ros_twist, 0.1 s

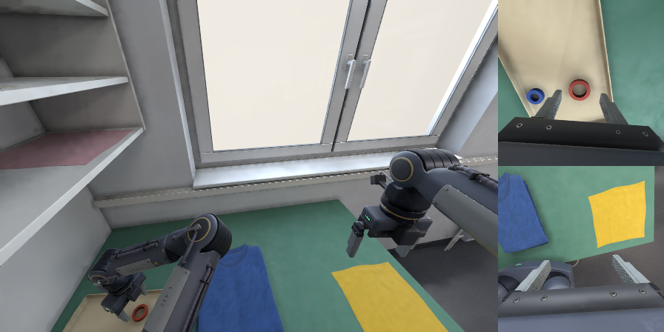R 324 -306 392, 0 0 -100, 0 -100 0, 110. L 360 385 63, 1 0 -100, 97 -26 0, 68. Base. Camera 63 -2 770, 87 -1 -49, -1 -100 0

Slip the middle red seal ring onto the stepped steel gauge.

right_twist: {linear: {x: 0.000, y: 0.000, z: 0.000}, angular: {x: 0.00, y: 0.00, z: 0.00}}
right_gripper: {position: 0.110}
left_twist: {linear: {x: -0.006, y: -0.008, z: -0.001}, angular: {x: 0.00, y: 0.00, z: 0.00}}
left_gripper: {position: 0.068}
cmd_vel: {linear: {x: 0.000, y: 0.000}, angular: {z: 0.00}}
